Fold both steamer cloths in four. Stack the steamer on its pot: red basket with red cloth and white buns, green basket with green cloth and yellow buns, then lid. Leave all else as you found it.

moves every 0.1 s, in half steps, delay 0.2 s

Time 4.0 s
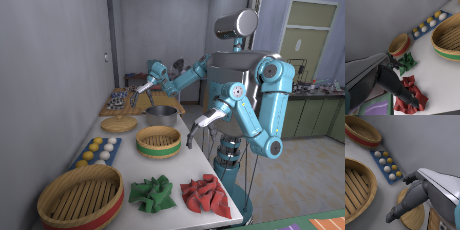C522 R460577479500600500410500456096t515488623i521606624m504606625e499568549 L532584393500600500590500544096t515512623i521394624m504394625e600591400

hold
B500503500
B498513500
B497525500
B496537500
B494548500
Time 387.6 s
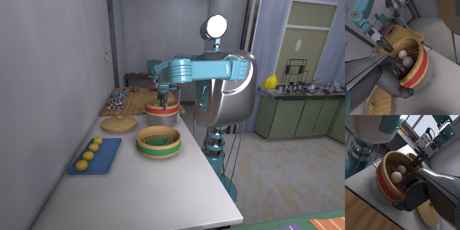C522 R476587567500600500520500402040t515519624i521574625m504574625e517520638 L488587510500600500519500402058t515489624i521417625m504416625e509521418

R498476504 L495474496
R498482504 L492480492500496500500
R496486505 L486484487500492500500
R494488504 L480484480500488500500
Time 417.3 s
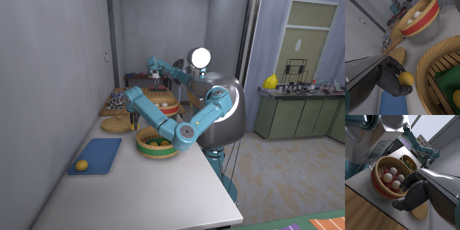C522 R469571572500600500519500402040t515519624i521574625m504574625e510550638 L455597452498600503530503405040t515481624i521426625m504427625e515583396

L573500503499536497500
L571502502501536498500
L571508502501536498500
L569514502501536498500
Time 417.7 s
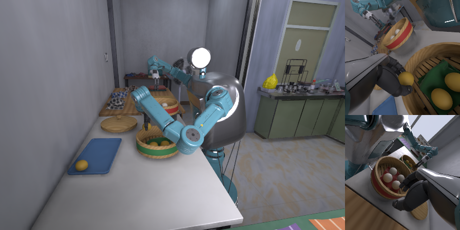C522 R469571572500600500519500402040t515519624i521574625m504574625e510550638 L471597452499600503504503400039t515481624i521426625m504427625e520584393

L565520502501532498500
L558526501501528498500t501497500m500501500
L543530501501522498500
L528532501501516498500
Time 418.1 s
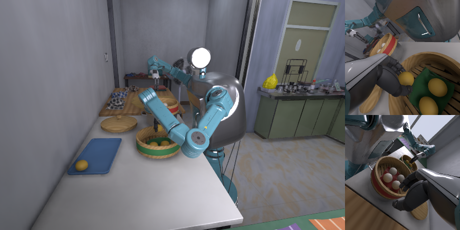C522 R469571572500600500519500402040t515519624i521574625m504574625e510550638 L485600452500600503479503402039t515481624i521426625m504427625e526586390

L515536500
L509540500498504499500e517508496
L506538502
L502534505
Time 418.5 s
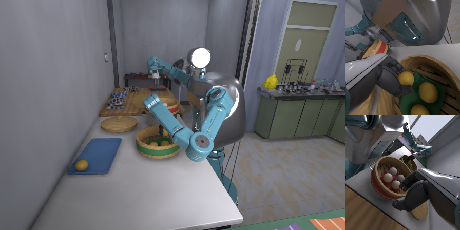C522 R469571572500600500519500402040t515519624i521574625m504574625e510550638 L492606453501600504468504405039t516481624i521426625m504427625e530589389

L499528508
L497524512
L496522514
L497520512
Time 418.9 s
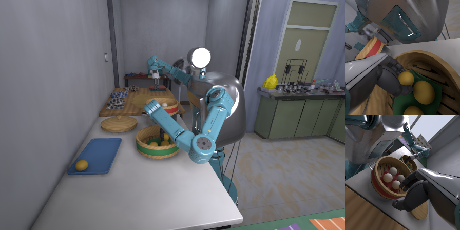C522 R469571572500600500519500402040t515519624i521574625m504574625e510550638 L493613453501600503467503406039t516481624i521426625m504427625e532591389

L499512506
L501504503
hold
hold
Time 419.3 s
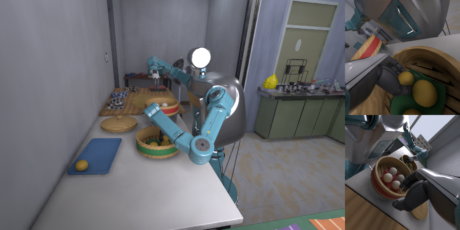C522 R469571572500600500519500402040t515519624i521574625m504574625e510550638 L492617456501600503467503406039t516481624i521427625m504428625e532593391

Lt500499500i500501500
Lt499500500i500500501
Lt500501500i500499500m500499500
Lt500502500i500498500m500498500
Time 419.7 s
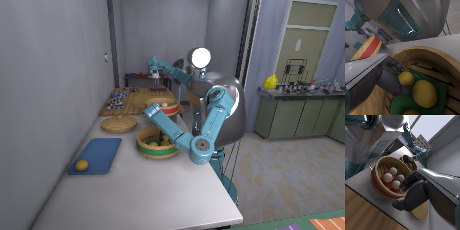C522 R469571572500600500519500402040t515519624i521574625m504574625e510550638 L492617456501600503467503406039t516481624i521427625m504428625e532593391

Lt500503500i500497499m500497500
Lt500503500i500497500m500496500
Lt500506500i500493500m500492500
Lm500493500
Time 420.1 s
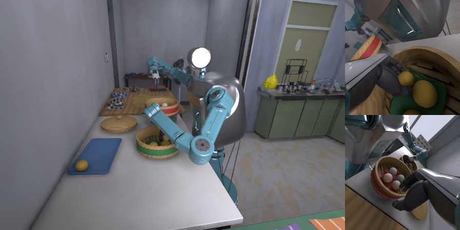C522 R469571572500600500519500402040t515519624i521574625m504574625e510550638 L492617456501600503467503406043t515483624i521424625m504426625e532593391

hold
hold
hold
hold
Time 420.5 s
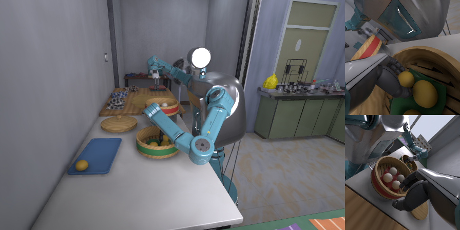C522 R469571572500600500519500402040t515519624i521574625m504574625e510550638 L492617456501600503467503406056t515489624i521418625m504418625e532593391

L498488499
L498462499
L496446498
L496446498500498500500
L493456495500494500500
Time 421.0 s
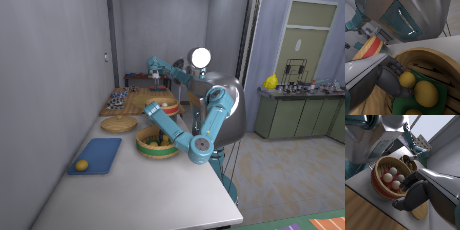C522 R469571572500600500519500402040t515519624i521574625m504574625e510550638 L492614456501600503467503406056t515489624i521418625m504418625e530592391

L488466493500492500500
L480472487500488500500
L469474480500482500500
L460476472500474500500
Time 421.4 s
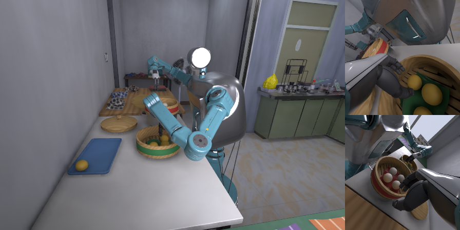C522 R470571572500600500519500402040t515519624i521574625m504574625e510550638 L491604455501600503470503405056t515489624i521418625m504418625e527588390

L452480466502468501500
L446484464500466500500
L444490463500466500500
L443494465500466500500
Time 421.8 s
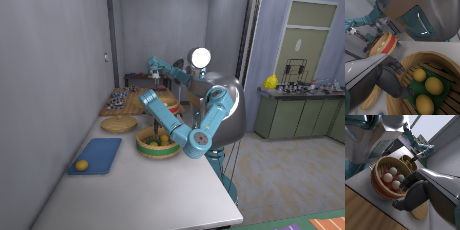C522 R469571572500600500519500402040t515519624i521574625m504574625e510550638 L483599449500600503487503401056t515489624i521418625m504418625e527585389

L444498463499464502500
L444500463499464502500
L442500462499464502500
L441500461500464500500
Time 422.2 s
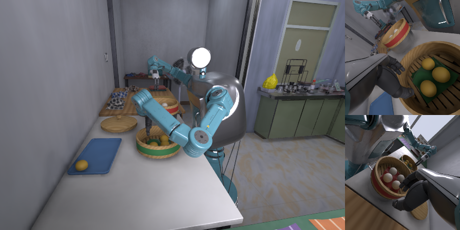C522 R469571572500600500519500402040t515519624i521574625m504574625e510550638 L471598442500600503512503401056t515489624i521418625m504418625e527583389

L439500460500462500500
L440500459499462502500
L438500458499460502500
L438500458499460502500
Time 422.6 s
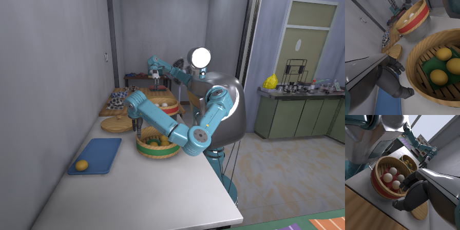C522 R469571572500600500519500402040t515519624i521574625m504574625e510550638 L459598434499600503537503407056t515489624i521418625m504418625e525582389

L437502460499460502500
L437502460499460502500e482486505
L437502460499460502500
L440502459499462502500
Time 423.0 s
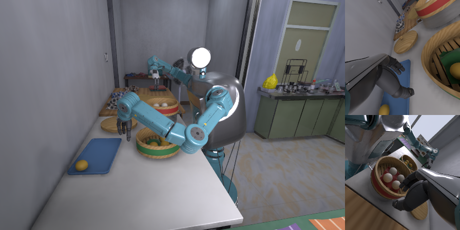C522 R469571572500600500519500402040t515519624i521574625m504574625e510550638 L446598425498600503562503422056t515489624i521418625m504418625e522581390

L441502461500464500500
L441502461500464500500
L442504464499464502500
L442508462497462501500
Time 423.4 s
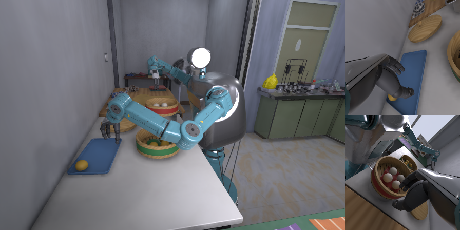C522 R470571572500600500519500402040t515519624i521574625m504574625e510550638 L433599416497600502581503441056t515489624i521418625m504418625e517578393

L441512461497462501500
L441516461499462502500
L442522464499464502500
L449526467499468502500
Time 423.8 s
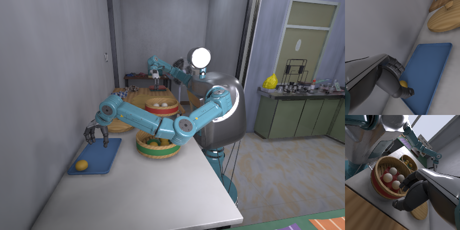C522 R470571572500600500519500402040t515519624i521574625m504574625e510550638 L421600408497600501594503465056t515489624i521418625m504418625e511575398

L455528472499472502500
L464528478497478501500
L472530484497484501500
L481534489499490502500
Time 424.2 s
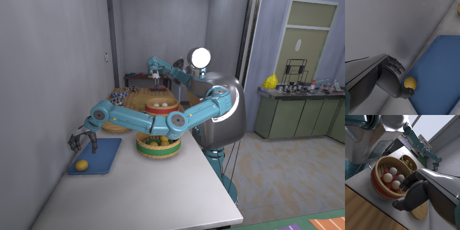C522 R469571572500600500519500402040t515519624i521574625m504574625e510550638 L410605401497600501599503487056t515489624i521418625m504418625e505573404

L488538493499492502500
L493546495
L494556498
L496546498500498500500
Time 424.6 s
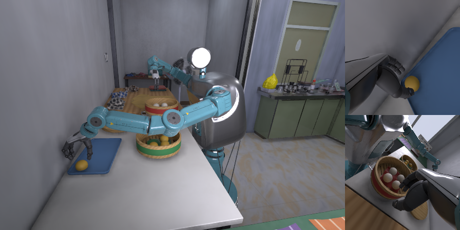C522 R469571572500600500519500402040t515519624i521574625m504574625e510550638 L406612399496600500600504496056t515489624i521418625m504418625e501573408

L498524499
hold
hold
Lt500496500i500503500m501503500
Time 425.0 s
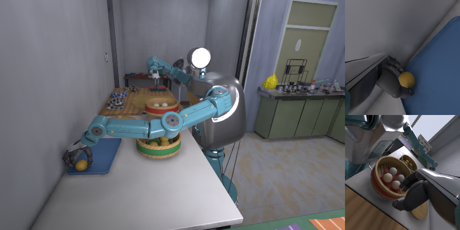C522 R469571572500600500519500402040t515519624i521574625m504574625e510550638 L405620398496600500600504498056t515489624i521418625m504418625e501576410

Lt500494500i500505500m501505500
Lt500494500i500505500m500505500
Lt500495500i500505500m500505500
Lt500496500i500505500m500505500
Lt500496500i500505500m500505500
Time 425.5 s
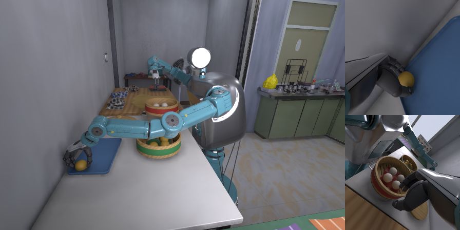C522 R469571572500600500519500402040t515519624i521574625m504574625e510550638 L405620398496600500600504498048t515484624i521422625m504422625e501576410

Lt499500500i499500500m500499500
Lt500497500i500501500m500499500
hold
Lt501496500i500502500m500502500
Li500503500
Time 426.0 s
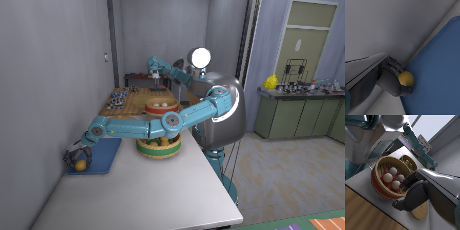C522 R469571572500600500519500402040t515519624i521574625m504574625e510550638 L405620398496600500600504498044t515483625i521424625m504424625e501576410

hold
Lt500496499
hold
L502494501
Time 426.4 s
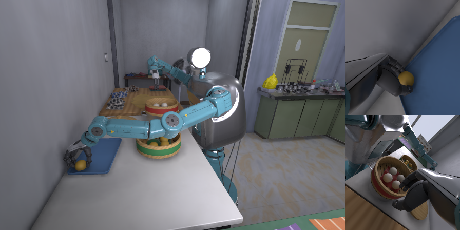C522 R469571572500600500519500402040t515519624i521574625m504574625e510550638 L405620398496600500600504498042t516482625i521425626m504425625e501576410

L502482501
L502470501
L502464501500502500500
L506464502
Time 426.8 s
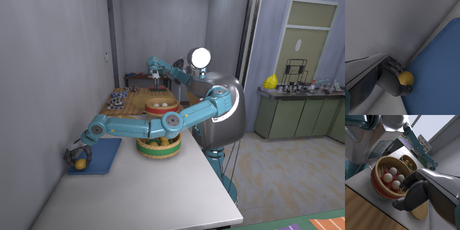C522 R469571572500600500519500402040t515519624i521574625m504574625e510550638 L405618398496600500600504498041t515481624i521425626m504425625e501576410

L507464505
L513462510500502500500
L521458518500506500500e521496472
L537458525500510500500
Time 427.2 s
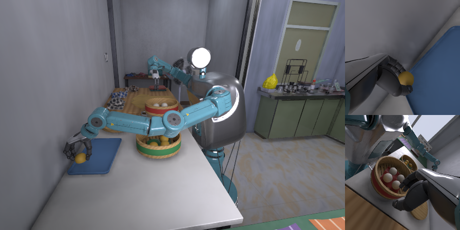C522 R469571572500600500519500402040t515519624i521574625m504574625e510550638 L406611399496600500600504497041t515481624i521425626m504425625e502574408

L552456536501514498500
L563460545501516498500
L572468551501518498500
L576480555503520499500
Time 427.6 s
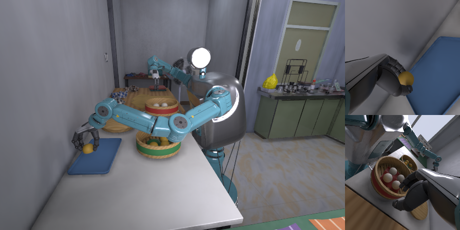C522 R469571572500600500519500402040t515519624i521574625m504574625e510550638 L415602405496600500599504489040t515481624i521425626m504425625e508575401

L580490557503520499500i500503499m500502499
L583494560501522498500
L588496562501522498500e551506468
L591496566501524498500
